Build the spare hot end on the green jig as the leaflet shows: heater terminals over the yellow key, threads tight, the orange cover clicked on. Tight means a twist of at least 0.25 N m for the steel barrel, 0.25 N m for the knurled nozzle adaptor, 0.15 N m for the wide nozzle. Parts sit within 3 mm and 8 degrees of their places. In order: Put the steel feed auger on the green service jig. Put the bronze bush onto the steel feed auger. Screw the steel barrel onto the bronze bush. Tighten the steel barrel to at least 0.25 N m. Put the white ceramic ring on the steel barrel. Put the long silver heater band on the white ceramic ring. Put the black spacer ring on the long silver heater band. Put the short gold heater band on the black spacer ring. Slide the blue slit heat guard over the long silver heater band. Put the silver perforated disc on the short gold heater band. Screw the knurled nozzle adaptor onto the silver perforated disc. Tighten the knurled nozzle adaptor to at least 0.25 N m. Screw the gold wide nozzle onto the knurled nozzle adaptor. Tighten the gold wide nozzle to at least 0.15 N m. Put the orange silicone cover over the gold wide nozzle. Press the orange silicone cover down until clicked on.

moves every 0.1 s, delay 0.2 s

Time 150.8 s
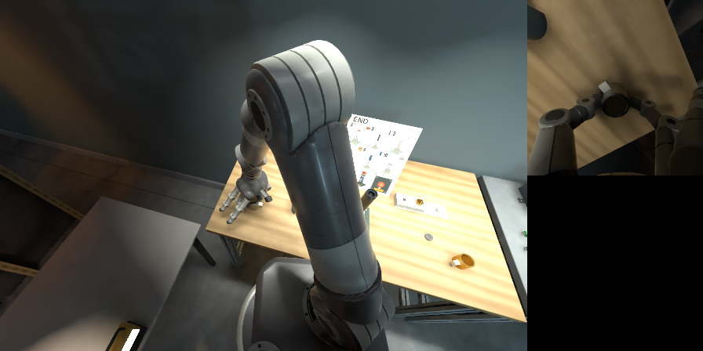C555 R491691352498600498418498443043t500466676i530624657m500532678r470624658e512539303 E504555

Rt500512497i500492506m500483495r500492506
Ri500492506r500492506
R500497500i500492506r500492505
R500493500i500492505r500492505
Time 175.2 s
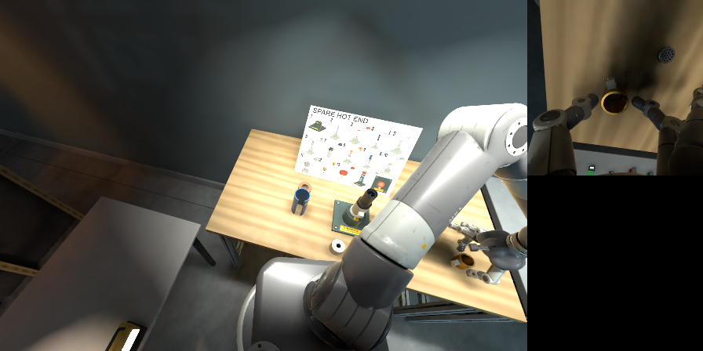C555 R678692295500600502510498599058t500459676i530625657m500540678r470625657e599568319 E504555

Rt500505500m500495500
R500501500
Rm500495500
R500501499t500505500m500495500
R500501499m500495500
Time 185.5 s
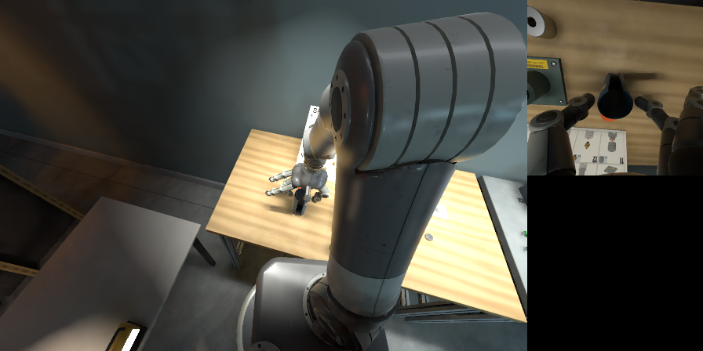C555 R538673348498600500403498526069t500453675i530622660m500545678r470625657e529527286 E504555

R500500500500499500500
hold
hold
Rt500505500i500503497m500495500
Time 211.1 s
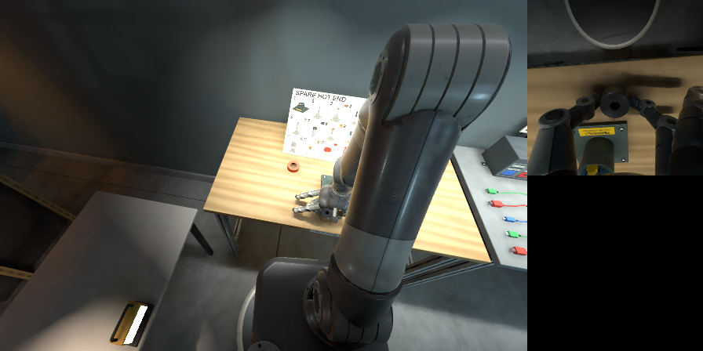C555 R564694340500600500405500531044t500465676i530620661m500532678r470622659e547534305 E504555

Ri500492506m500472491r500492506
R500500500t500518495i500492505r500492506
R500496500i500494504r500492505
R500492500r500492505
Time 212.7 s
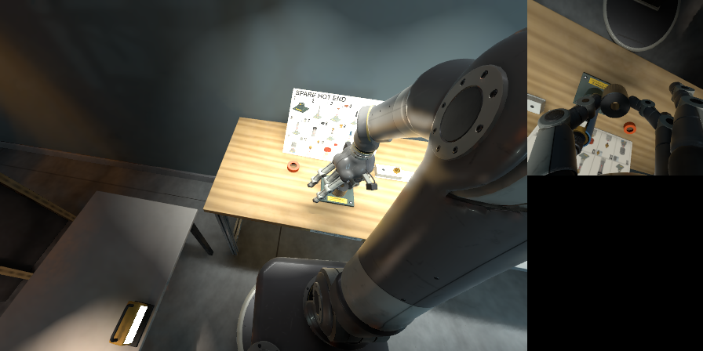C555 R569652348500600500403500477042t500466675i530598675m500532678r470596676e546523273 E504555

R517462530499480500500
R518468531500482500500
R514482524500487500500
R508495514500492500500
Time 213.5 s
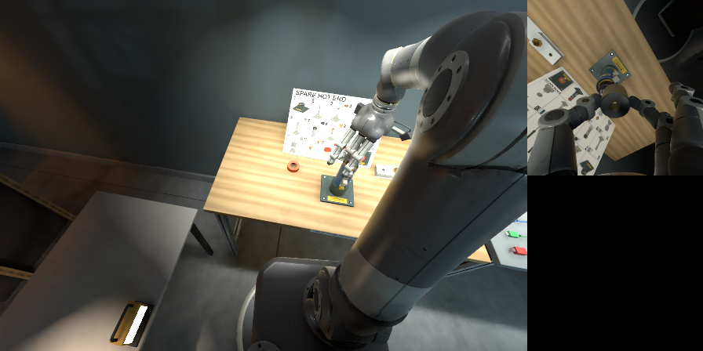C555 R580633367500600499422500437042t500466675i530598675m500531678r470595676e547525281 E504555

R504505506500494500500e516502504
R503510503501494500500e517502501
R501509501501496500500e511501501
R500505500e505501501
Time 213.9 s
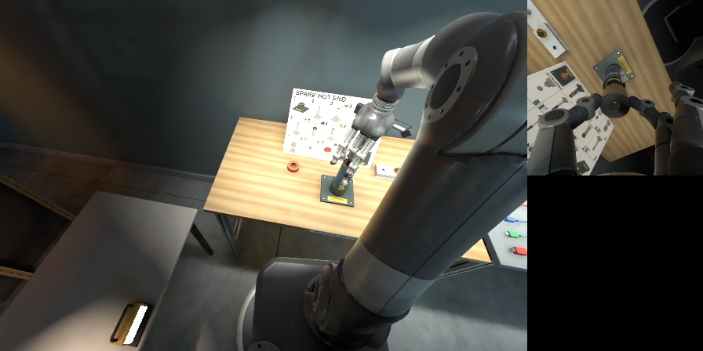C555 R582636370500600500428500431042t500466675i530598675m500531678r470595676e551526285 E504555

R499501500
hold
hold
hold
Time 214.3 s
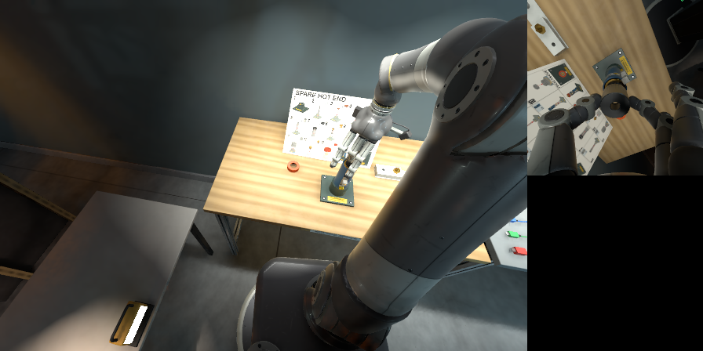C555 R582638371500600500430500429042t500466675i530598675m500532678r470595676e554527285 E504555

R501502500499499501500
R501505501
R501506501
R500506500
R499506499
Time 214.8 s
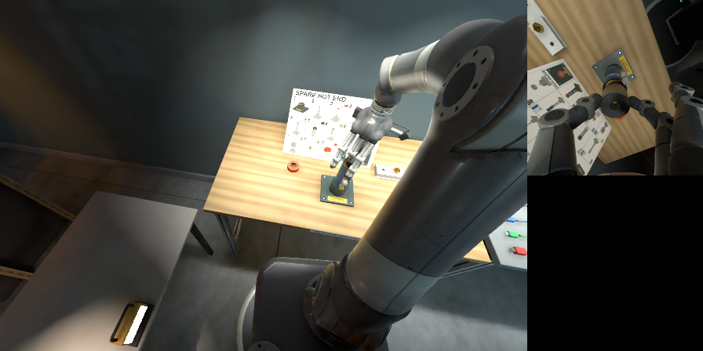C555 R582639371500600499430499428042t500466675i530598675m500532678r470595676e555527286 E504555

R500506500
R500505500
R500504499
R500502499
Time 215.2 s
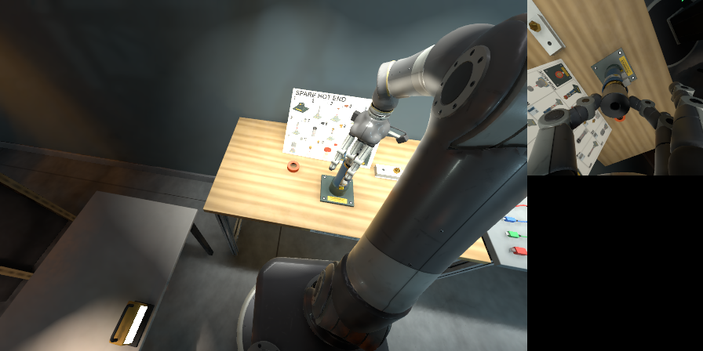C555 R582643371500600499430499428042t500466675i530598675m500532678r470595676e556528288 E504555

R500500500
hold
hold
R500500500500521500500
R500500500500542500500
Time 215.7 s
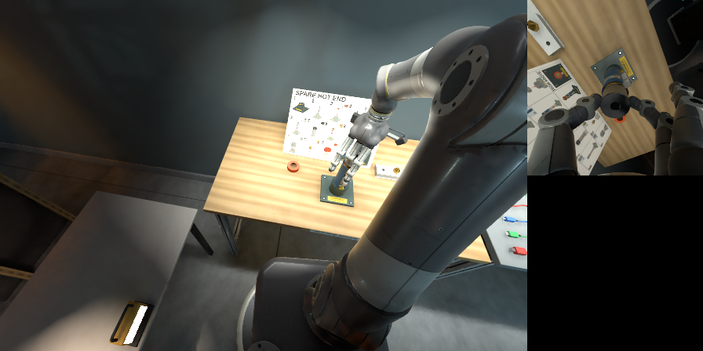C555 R582644371499600499430499428042t500466675i530598675m500532678r470595676e556528288 E504555

R499500500500547500500
R499500500500547500500
R499500500500548499500
R499500500500547499500
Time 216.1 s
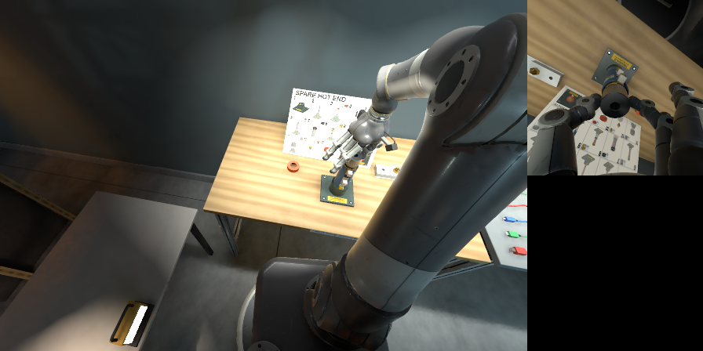C555 R582644371499600500402499480042t500466675i530598675m500532678r470595676e555528289 E504555

R499500500500547500500
R500500500500547500500
R500500500500547500500
R499500500500548500500
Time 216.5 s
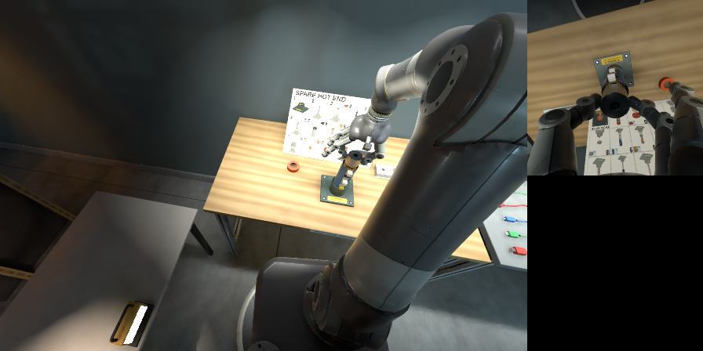C555 R582644371500600500410500544042t500466675i530598675m500531678r470595676e553528289 E504555

R499500500499548500500
R499500500499547500500
R499500500500548500500
R499500500500549500500
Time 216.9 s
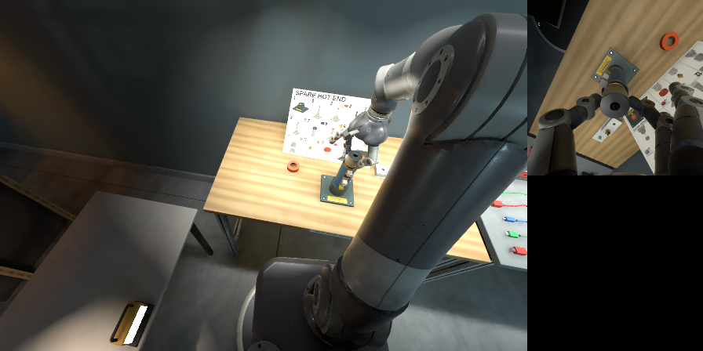C555 R582644371500600500473500596042t500466675i530598675m500531678r470595676e551528290 E504555

R499500500500550500500
R499500500500550500500
R499500500499549500500
R499500500499549500500
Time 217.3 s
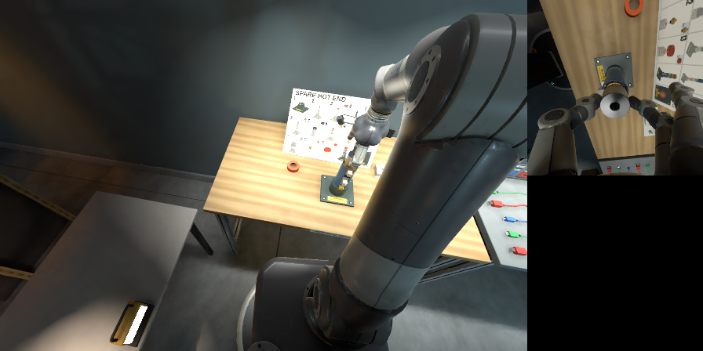C555 R582644371500600500547500588042t500466675i530598675m500531678r470595676e549528290 E504555

R499500500500550500500
R499500500500550500500
R499500500500549500500
R499500500500549500500
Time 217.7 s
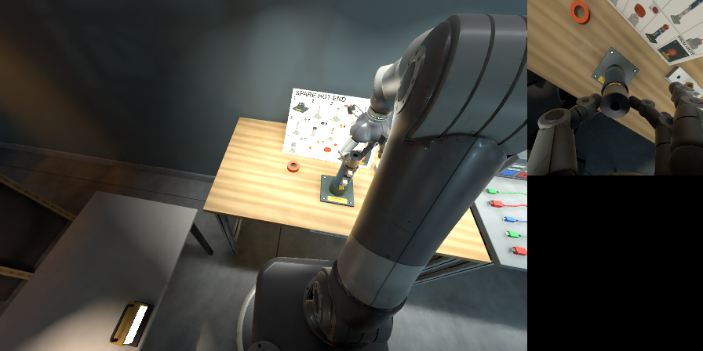C555 R582644371500600500596500530042t500466675i530598675m500532678r470595676e547528291 E504555

R499500500500550501500
R499500500500550501500
R499500500500549500500
R499500500500549500500
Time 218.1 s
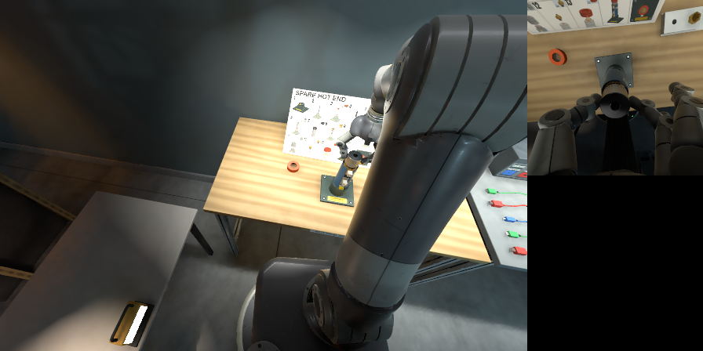C555 R582644371500600500589500454042t500466675i530598675m500532678r470595676e545528292 E504555

R499500500500549500500
R500500500500549500500
R500500500500550500500
R500500500500551500500
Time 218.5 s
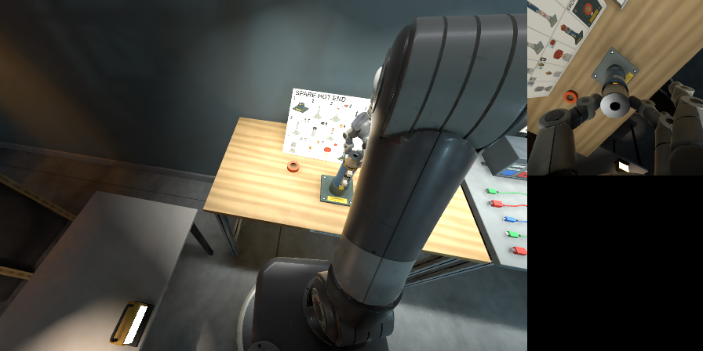C555 R582644371500600500532500405042t500466675i530598675m500531678r470595676e542529293 E504555

R500500500500550500500
R500500500500540500500e489503505
R500499500500528500500
R499499500500521500500
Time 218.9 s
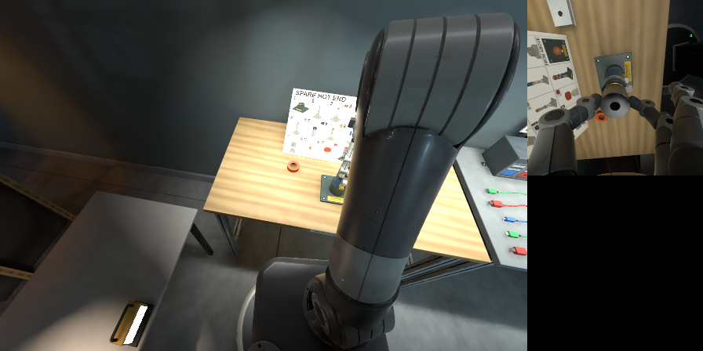C555 R582644371500600500457499410042t500466675i530598675m500531678r470595676e539530295 E504555

R500500500500519500500
R500500500500519500500e483505509
R500500500500516500500e473509513
R499500500500508499500
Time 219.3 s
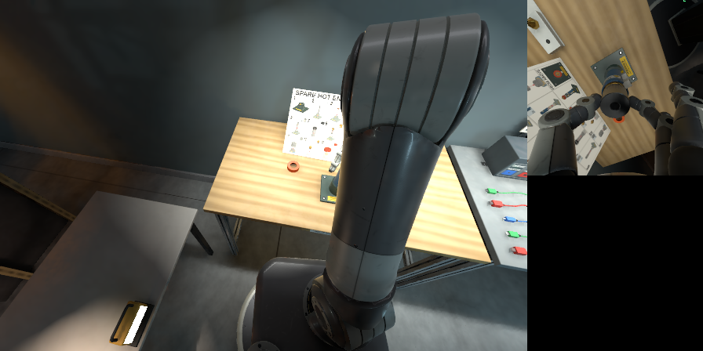C555 R582644371499600500429499430042t500466675i530598675m500531678r470595676e535530297 E504555

hold
hold
R500501500500498500500t500511498i500499500m500482495e498501502
R500501500500497500500t500502500i500499500m500497500e495502503
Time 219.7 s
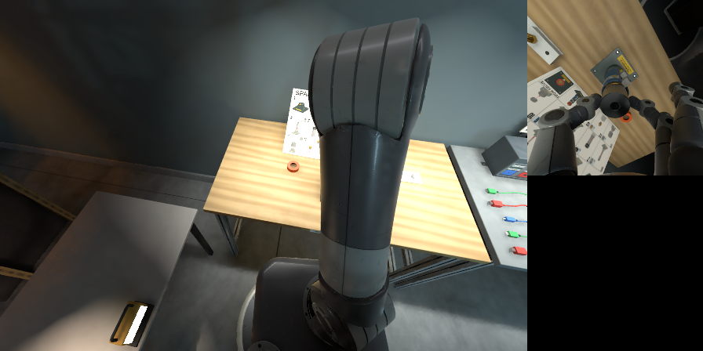C555 R582644371500600500421500438042t500466676i530598675m500531678r470595676e528533300 E504555

R500501500500497500500t500499500i500501500m500501500e495502502
R500501500500493500500t500498500i500501500m500502500e497501501
R500501500500475500500t500497500m500503500
R500500500500456500500t500496500m500504500
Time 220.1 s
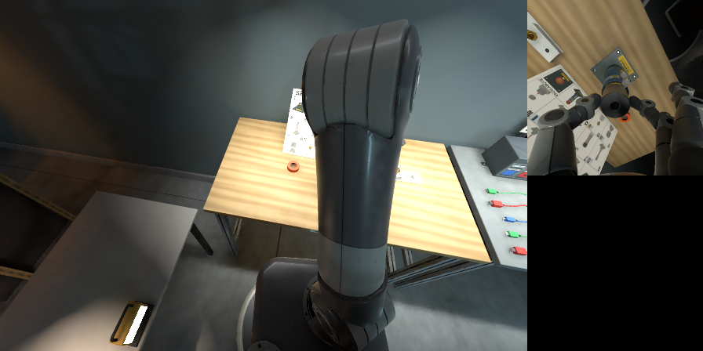C555 R582645371500600500424500435046t500464676i530598675m500533678r470595676e527534301 E504555

R501500500501448500500m500503500
R500500500501447500500i500513492m500502500r500514492
R500500500500447500500i500516490r500517491
R500499500500447500500i500516490m500501500r500516490
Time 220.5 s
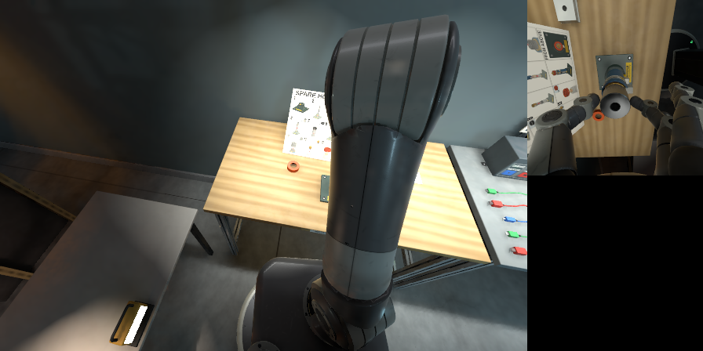C555 R582645371500600500481500402053t500461676i530598675m500537678r470596676e532532298 E504555

R500499500500449500500i500515489r500514490
R500500500500450500500i500511491r500511491
R500500500500450500500r500512490
R500500500500450500500
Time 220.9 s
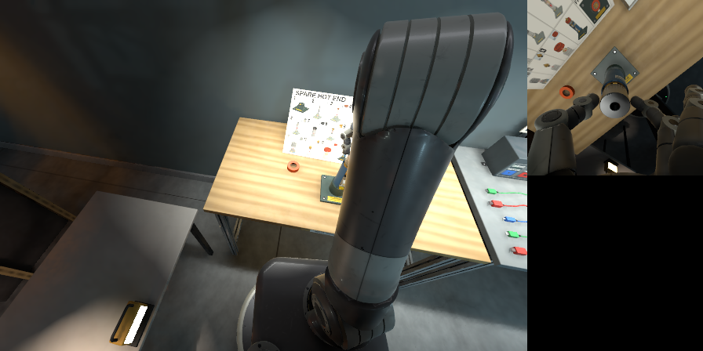C555 R582645371500600500559500419054t500460676i530619662m500537678r470615666e538530296 E504555

R500500499500451501500i500502498
R500500500500451501500
R500500500500450500500
R500500500500450500500
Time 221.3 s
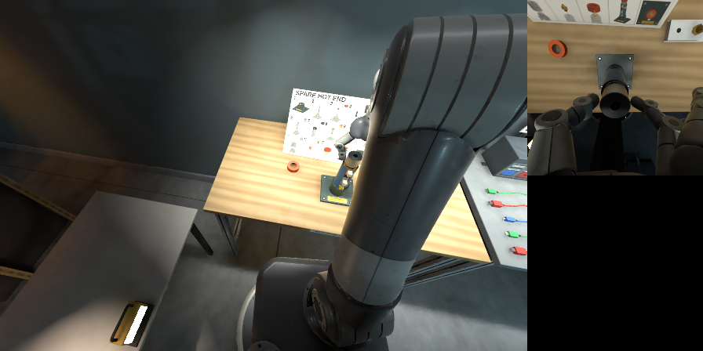C555 R582645371500600500599500484054t500460676i530624657m500538678r470623659e542529294 E504555

R500500500500450500500
R500500500500450500500
R500500500500451500500
R500500500500452500500
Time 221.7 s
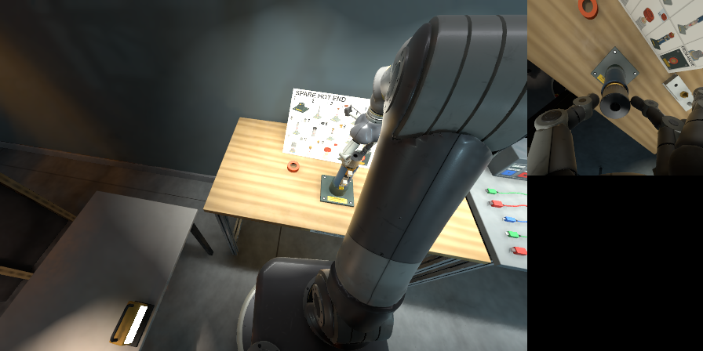C555 R582645371500600500586500551054t500460676i530625657m500538678r470623658e545528293 E504555

R500500500500453500500
R500500500500453500500
R501499500500452500500
R501500500500452500500
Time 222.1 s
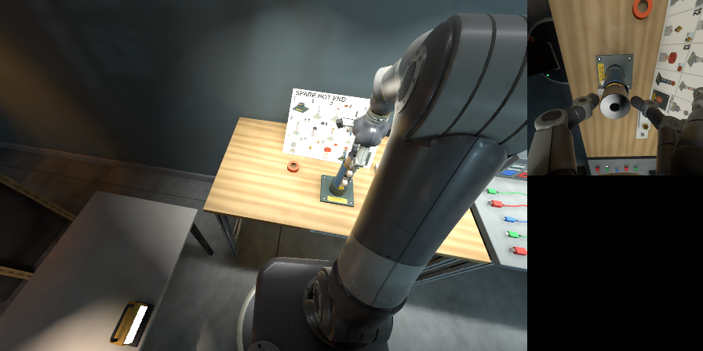C555 R582645371500600500518500598054t500460676i530625657m500538678r470623658e548528291 E504555

R500500500500453500500
R500500499500453500500
R500500499500453500500
R500500500500454500500
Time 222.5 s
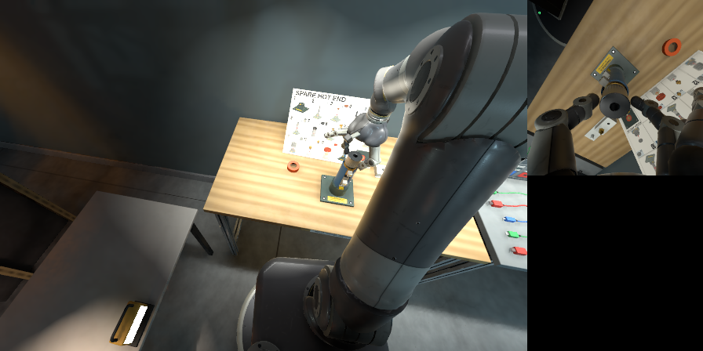C555 R582645371500600500446500584054t500460676i530625657m500538678r470623658e550528290 E504555

R500500501499457500500
R500500500500457500500
R500500500500455500500
R500500500500454500500
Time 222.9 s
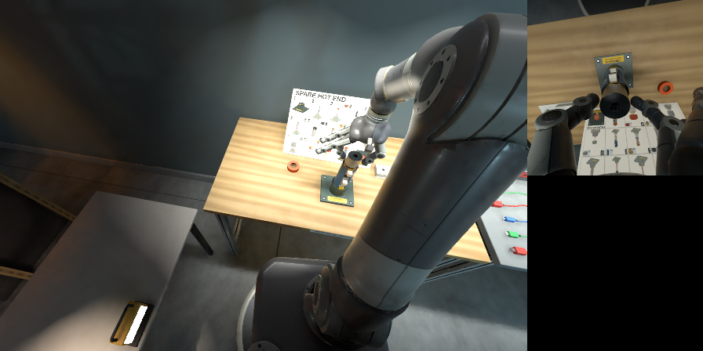C555 R582645371500600500404500529054t500460676i530625657m500538678r470623658e552528290 E504555

R500500500500453500500
R500500500500453500500
R500500500500466500500
R500500500500484500500
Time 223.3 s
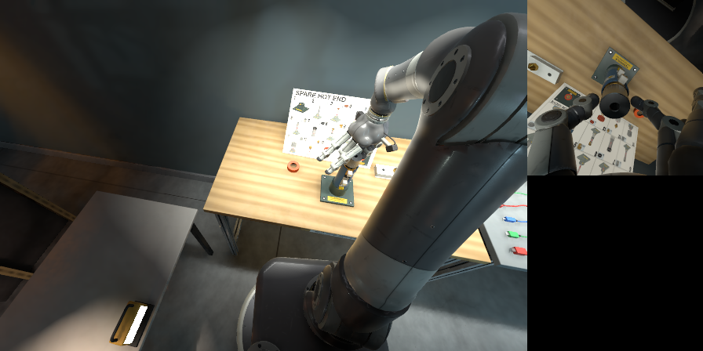C555 R582645371500600500410500457054t500460676i530625657m500538678r470623658e554528289 E504555

R500500500500492500500
R500500500500493500500
R500500500500493500500
R500500500500493500500
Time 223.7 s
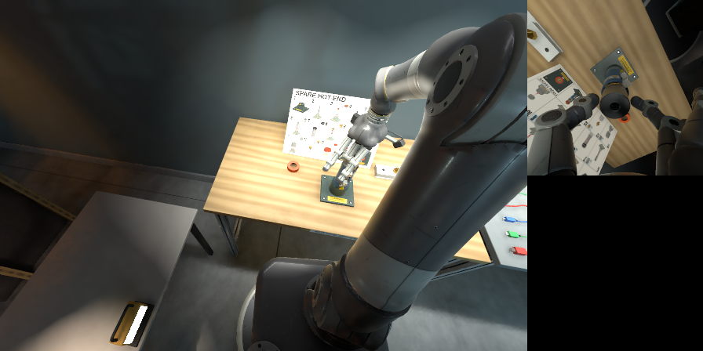C555 R582645371500600500425500434054t500460676i530625657m500538678r470623658e555528289 E504555

R500500500500494500500e506500497
R500500500500493500500e512501496
R501501499500493500500e515501495
R500500500500493500500e518501494
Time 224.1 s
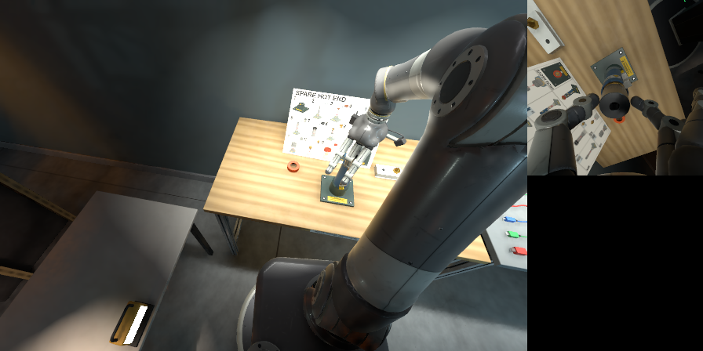C555 R582645371500600500432500426054t500460676i530625657m500538678r470623658e556528289 E504555

R500500500500493500500e520502494
R501500500500493500500e520503494
R500500500500493500500e520504494
R500500500500493500500e521504494
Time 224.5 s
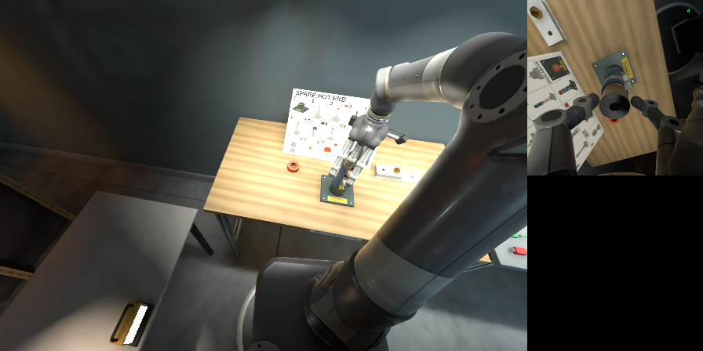C555 R582645371500600500441500419054t500460676i530625657m500538678r470623658e564529286 E504555

R500500500500494500500e518504495
hold
hold
hold
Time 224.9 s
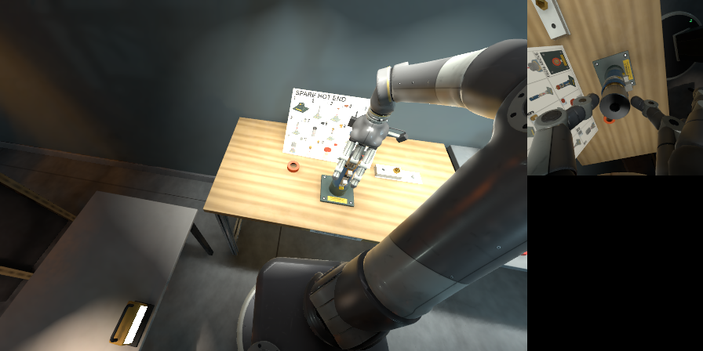C555 R582645371500600500449500414054t500460676i530625657m500538678r470623658e572530284 E504555

hold
R500499500500501501500t500505500m500495500
R500499500500503501500
R500500500500503500500t500505500m500495500
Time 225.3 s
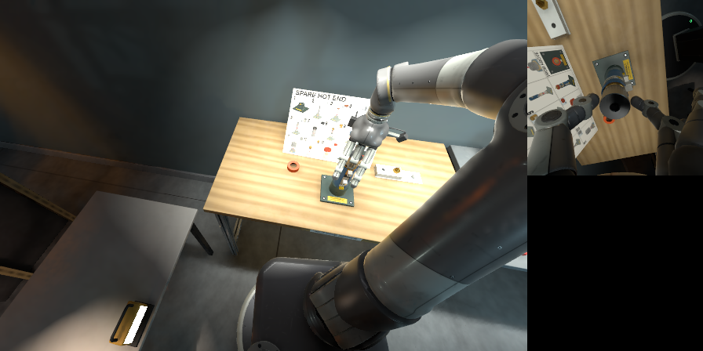C555 R582645371500600500449500414054t500460676i530625657m500537678r470623658e573530284 E504555

R500500500500503500500t500505500m500495500
R500500500500503500500t500503499i500500501m500495499
R500500500500506500500t500510498i500495504m500485496r500498501
R500500500500521500500t500516495i500493506m500475491r500494505
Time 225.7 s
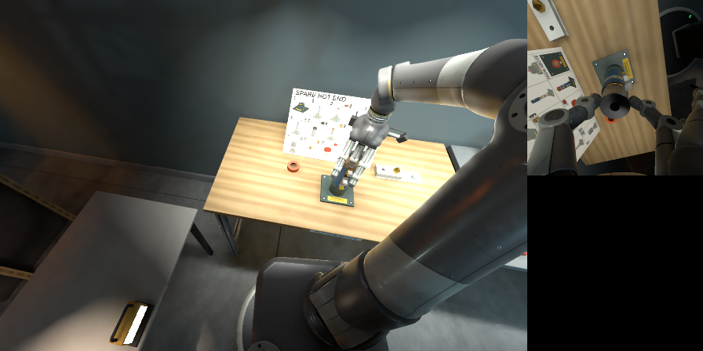C555 R582645371499600500445500416045t500465676i530625657m500533678r470623658e573530284 E504555

R500500500500537500500t500518494i500492506m500472490r500492507
R500500500500545500500t500519494i500492506m500471490r500493505
R500500500500549500500i500492506r500495504
R499499500500551500500i500492505r500495503
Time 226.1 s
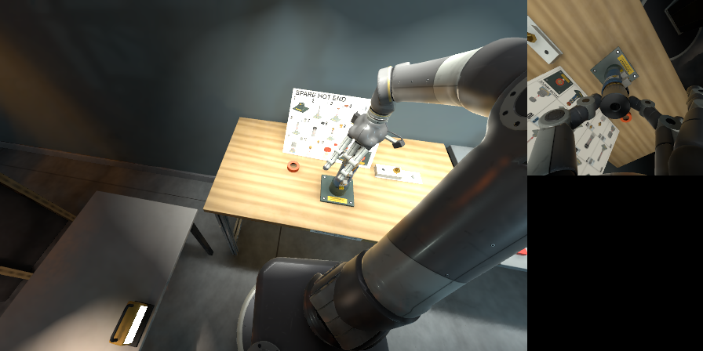C555 R582645371500600500416500445042t500467675i530617663m500531678r470615666e571530284 E504555

R499499500500551500500i500492505r500494504
R500500500500549500500i500492505r500495503
R500500500500548500500i500492505r500495503
R500499500500548500500i500492504r500496502
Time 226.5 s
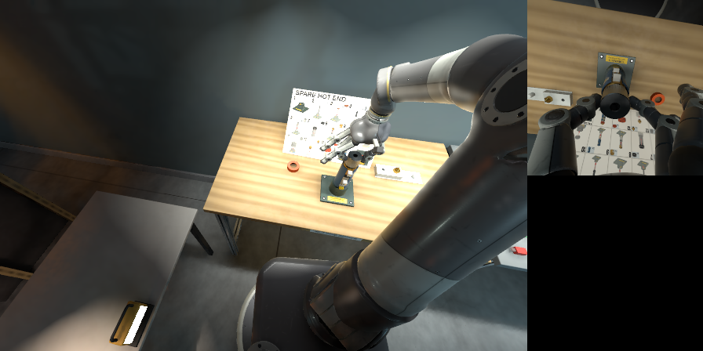C555 R582645371500600500401500511041t500467675i530608669m500531678r470608670e567529285 E504555

R499499500500548500500i500491504r500496502
R499500500500548500500r500496502
R500500500500548500500i500496502r500496502e498500501
R500499500500548500500
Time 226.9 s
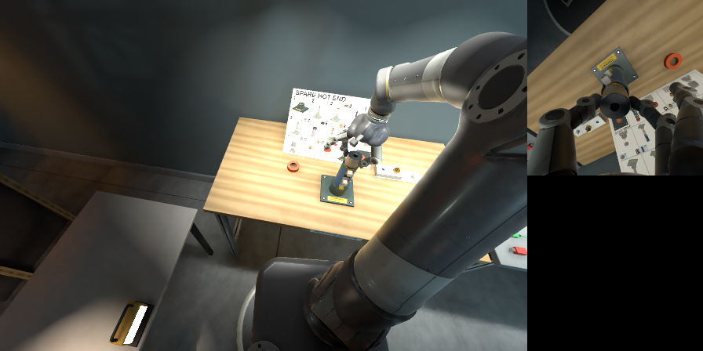C555 R582645371500600500443500582041t500467675i530597675m500531678r470602673e563528286 E504555

R500499500500548501500r500497501
R500500500500548501500
R500499500500548500500r500497501
R500499500500548500500
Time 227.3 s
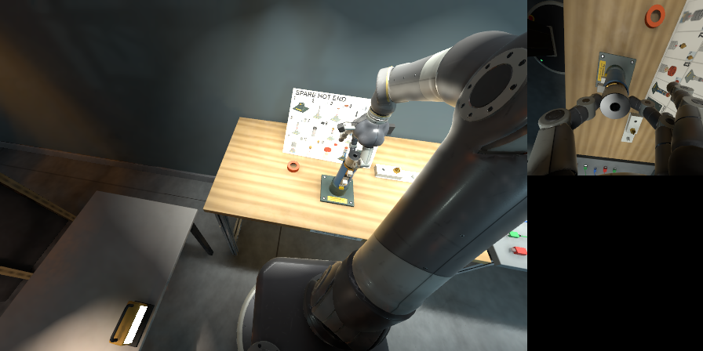C555 R582645371499600500515500599041t500467675i530594676m500531678r470598675e562528286 E504555

R500500500500548500500
R500499500499548500500
R500499500500548500500
R500500500500548500500
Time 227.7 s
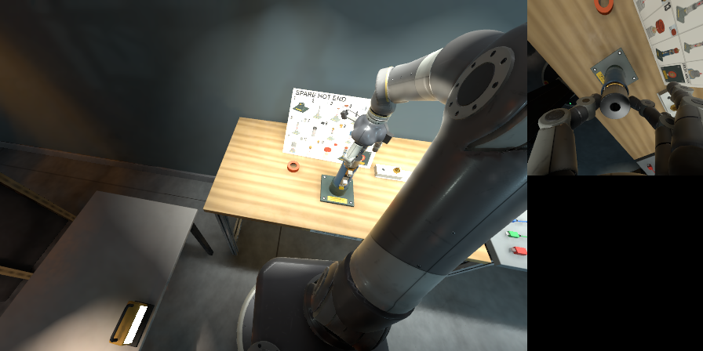C555 R582645371500600500579500562041t500467675i530594676m500531678r470596676e559528287 E504555

R500499500500548500500
R500499500500548501500
R500499500500548501500
R500499500500548500500
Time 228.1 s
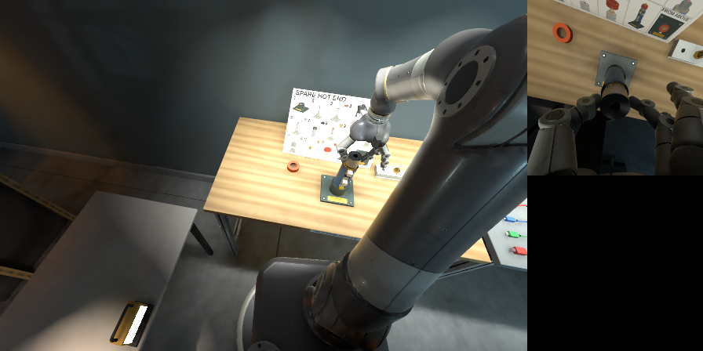C555 R582645371500600500600500491041t500467675i530594676m500531678r470596676e557528288 E504555

R500499500500548500500
R500499500500549500500e499500501
R500499500500549500500
R500499500500548501500
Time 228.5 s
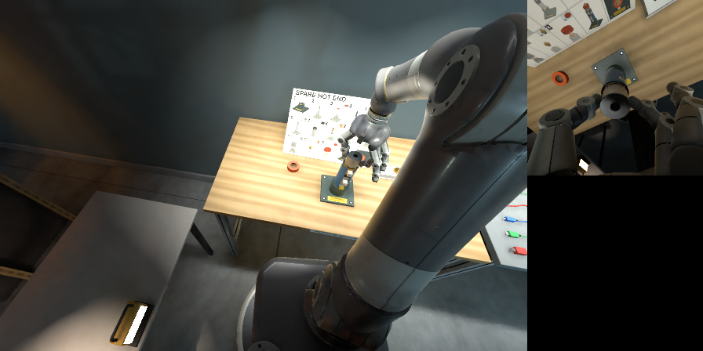C555 R582645371500600500567500425042t500467675i530594676m500531678r470596676e555528289 E504555

R500499500500548501500
R500499500500548500500
R500499500500548500500
R500499500500540500500
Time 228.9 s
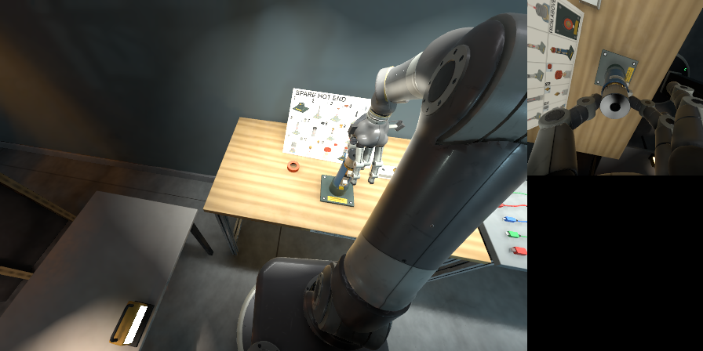C555 R582646371499600500497500400041t500467675i530594676m500531678r470596676e554528289 E504555

R500499500500523500500
R500499500500511500500
R500500499500508500500e489500504
R500500499500507500500e481501506
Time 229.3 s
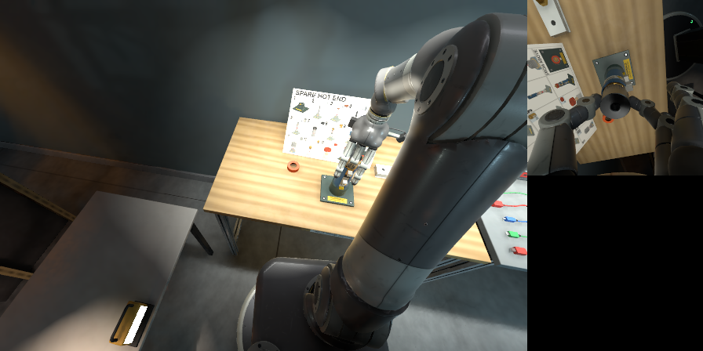C555 R582646371499600500449500414041t500467675i530594676m500531678r470596676e552528290 E504555

R499500500500507500500e481502507
R500500500500507500500e482502507
R500500500500507500500e482502507
R500500499500507499500e482503507
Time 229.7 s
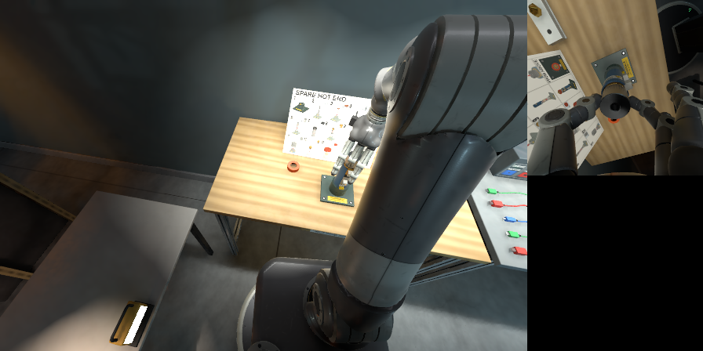C555 R582646371499600500440500420041t500467675i530594676m500531678r470596676e546528292 E504555

R500500500500507499500e482504507
R500500500500508500500e483504508
R500500500500508500500e484504508
R500500500500507500500e484505507
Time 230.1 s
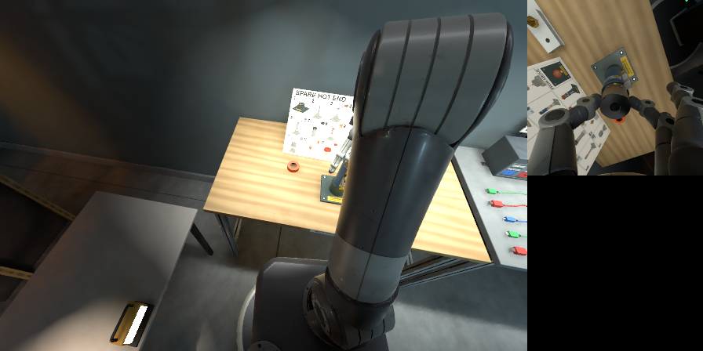C555 R582646371500600500432500426041t500467675i530594676m500531678r470596676e538530296 E504555

R500500499500507500500e484506507
R500499500500507500500e485505507
hold
hold
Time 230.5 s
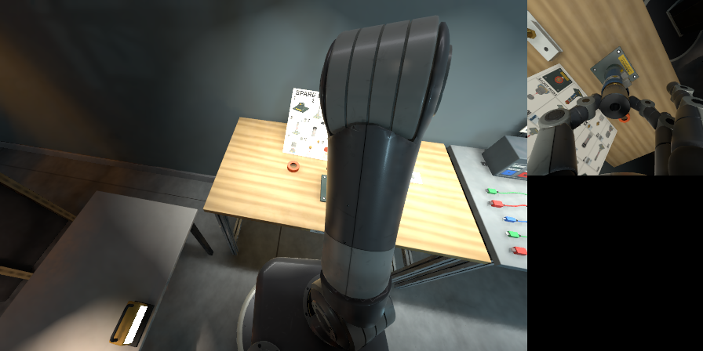C555 R582646371499600501423500436041t500467675i530594676m500531678r470596676e531532299 E504555

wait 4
R499498499
hold
hold
R500499500500499499500t500513496m500480494r500499500
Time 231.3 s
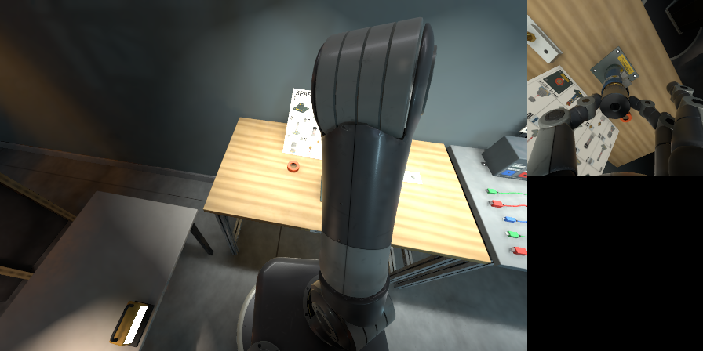C555 R582646371499600500422500437041t500467675i530594676m500531678r470596676e529533300 E504555

R500499500500497499500t500504499m500494499e494503502
R499498500500497500500t500499500m500501500r500501500e492503503
R500499500499493500500t500498500m500502500r500501500e496502502
R500499500499475499500t500497500m500503500
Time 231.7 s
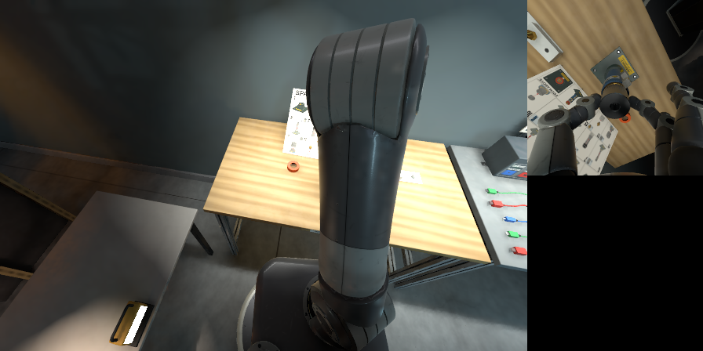C555 R582645371500600500424500435043t500465676i530594676m500532678r470595676e528533300 E504555

R500500499500457499500t500496500i500502499m500504500r500502499
R500500499500449500500t500496500i500515492m500504500r500515492
R500499500500447501500i500520489r500519489
R500499501500447501500i500517490r500518489
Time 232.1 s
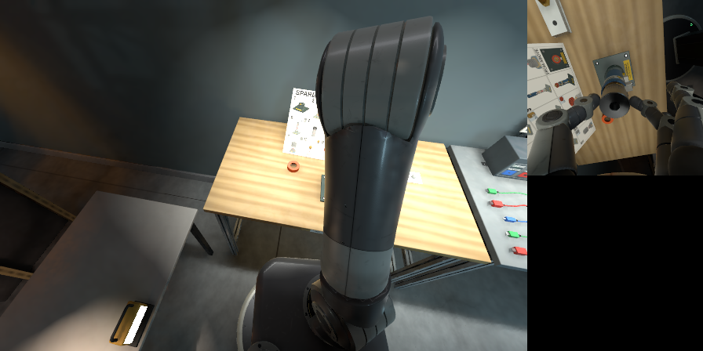C555 R582645371501600500452500412050t500462676i530595676m500535678r470596676e530532299 E504555

R500500500500448500500i500514490r500514490
R500500500500449500500i500511491r500510492
R500500500500450500500i500508493
R500500500500450500500i500505496r500503497
